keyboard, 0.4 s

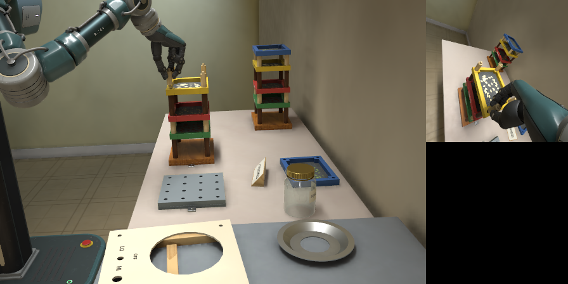R -132 203 1155, 0 100 0, 70 0 71, 6, tips 15 37 124, 24 56 126, 5 59 125, -10 43 56, -22 42 51. Base. Camera 469, -1 33 94, 100 4 0

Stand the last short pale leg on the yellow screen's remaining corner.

> f9 w1 x6
